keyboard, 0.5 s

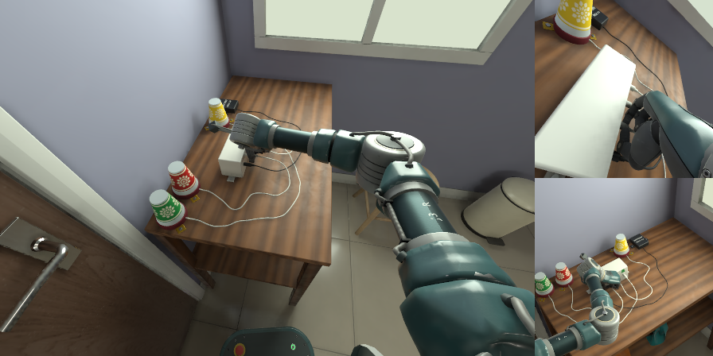R -47 553 521, -5 100 -4, 30 6 95, 0, tips 16 38 105, 19 57 108, 7 45 62, -10 42 56, -22 42 51. Camera 585, 0 79 62, 100 0 0

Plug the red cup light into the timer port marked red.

> a6
